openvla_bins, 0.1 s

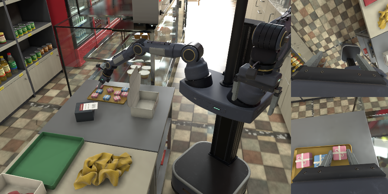R -352 -89 1871, -48 64 59, 27 -53 80, 45. L 347 21 781, 3 84 54, -70 -37 61, 110. Base. Camera 1661, -3 -84 -54

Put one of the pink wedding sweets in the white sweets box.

128 119 123 128 128 128 99 128 128 128 128 128 128 255 128 128 128
